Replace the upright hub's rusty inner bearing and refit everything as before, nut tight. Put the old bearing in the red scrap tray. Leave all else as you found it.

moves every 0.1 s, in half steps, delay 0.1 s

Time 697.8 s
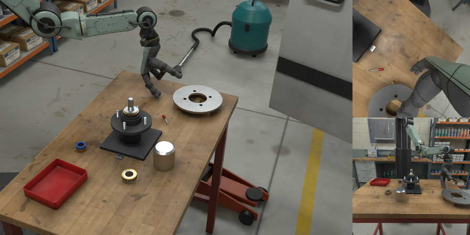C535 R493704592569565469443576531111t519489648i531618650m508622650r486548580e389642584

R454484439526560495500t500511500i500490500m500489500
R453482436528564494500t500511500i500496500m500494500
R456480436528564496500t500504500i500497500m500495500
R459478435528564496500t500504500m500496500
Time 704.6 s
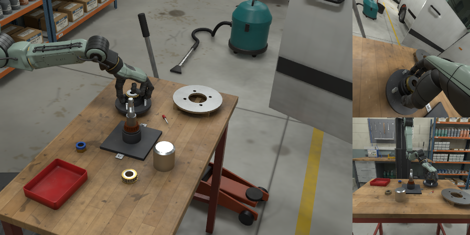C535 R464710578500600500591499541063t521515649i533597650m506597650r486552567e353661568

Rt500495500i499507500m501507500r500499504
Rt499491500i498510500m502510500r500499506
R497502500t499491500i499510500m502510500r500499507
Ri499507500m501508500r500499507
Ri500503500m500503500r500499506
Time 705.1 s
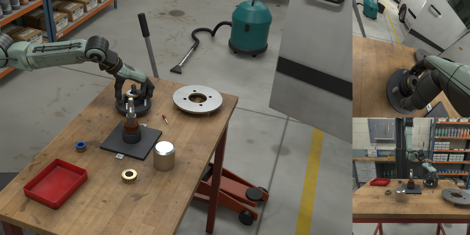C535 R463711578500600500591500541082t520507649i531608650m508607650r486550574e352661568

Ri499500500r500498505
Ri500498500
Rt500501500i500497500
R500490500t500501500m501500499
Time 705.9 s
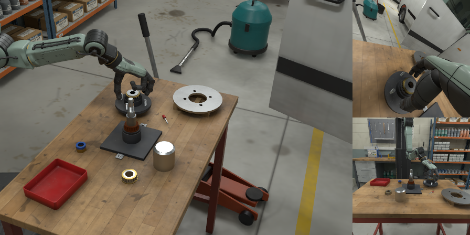C535 R463700577501600500591499541079t520508649i531605650m508607650r486548580e353661568

R503418454t500511500i500490500m500489500
R506426434t500510500i500489500m500489500
R507434419t500501500i500499500m500499500
R507444412499502502500t500508499i500496499m500496499r500501498
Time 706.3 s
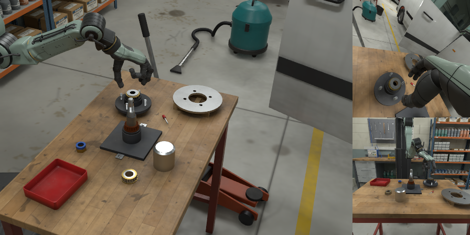C535 R464685567501600501591499541057t520519649i531594650m508595650r486548580e358659565

R505450408t500499500i500497500m500498500r500501500
R507456406t500503500m500495500r500500501
R507464402t500502500m500499500r500500501
R506482404499502502500t501513498i500495499m500495499r500500498
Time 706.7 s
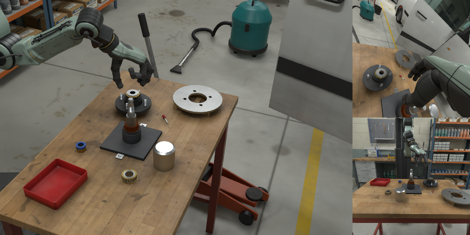C535 R465675546501600500592499540053t520520649i531591650m508592650r486549580e366656557

R506510411t500501500i500499500m500499500r501500500
R506540434i500501500r500500501
R503568470m500501501
R499582494t500497500
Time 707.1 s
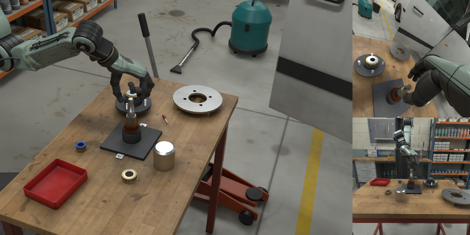C535 R467682529500600500592500540049t520523649i531590650m508591650r486549580e369653549

R498582503
R499568504t500504500i500496500m500497500
R499552502t500505500i500495500m500495500
R500532500i500495500m500495500
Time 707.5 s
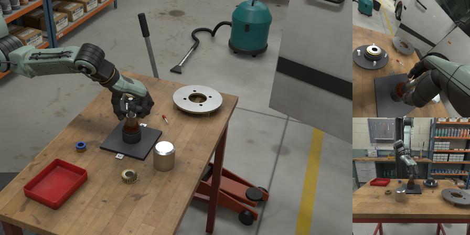C535 R466697529499600500592501540044t520525648i531588650m508589650r486549580e365655551

R500512500t500504500i500495500m500495500
Rt500503500i500495500m500495500
Rt500503500i500495500m500495500
Rt500503500i500495500m500495500
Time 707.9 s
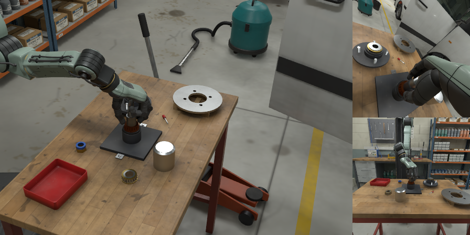C535 R466698529500600500592500539034t520529648i531582650m508582650r486549580e365655551

Rt500503500i500495500m500495500
Rt500504500i500495500m500495500
Rt500504500i500495500m500495500
Rt499504500i500499500m500495500
Rt500507498i499496498m500496498r500500499
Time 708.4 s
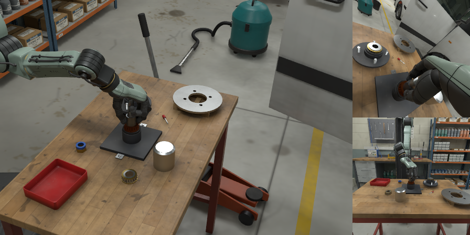C535 R466698529500600500592500539026t520532649i531576650m508577651r486549580e365655551

Rt501515495i499492497m499493496r500500496
R500494500t502519495i499490497m499491496
R500480500r500500496
R500464500t501518495i498490497r500500497
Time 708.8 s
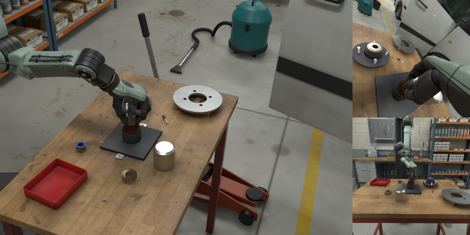C535 R466697529500600500592500539023t520534648i531575650m508576650r486549576e365655551

R500450500t501519495m500491496r500500497
R500434500t502520494i498489497m500490496r500501497
R500422500t502521494r500501497
R500416500r500501497
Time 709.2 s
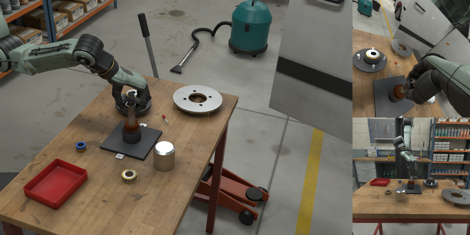C535 R466683529500600499592500539023t520534648i531575650m508576650r486550572e368653550

R500414500r500501497
R488438516
R469484540r500501497
R452528556
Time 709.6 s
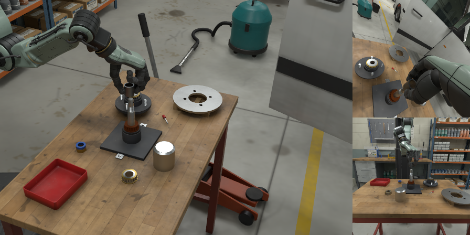C535 R463671533500600499592500539023t520534648i531575650m508576650r486551569e369653550

R443552557
R439564549
R439570543
R441572540
